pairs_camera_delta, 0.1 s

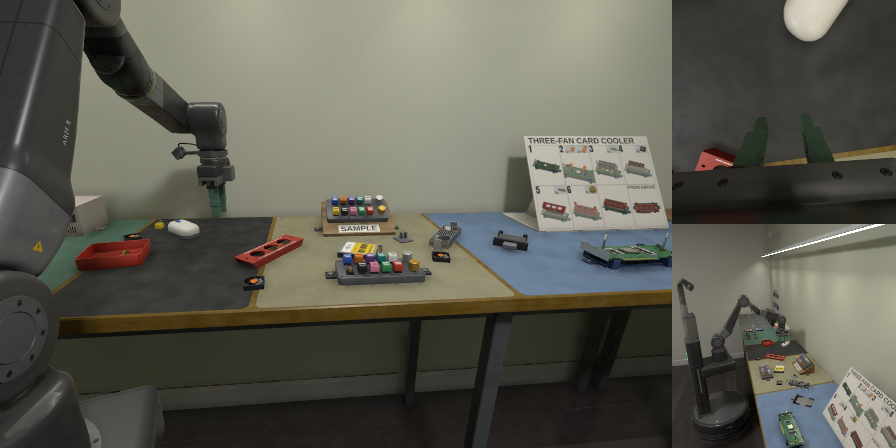R -301 -37 852, 0 95 31, -1 -31 95, 34. Base. Camera 323, 1 -95 -31

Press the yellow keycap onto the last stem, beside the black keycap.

position x=-48 y=-8 z=+22 rotation rx=+0.0 ry=+0.3 rz=+0.8 | base forward=+0 left=+0 turn_left=+0.0
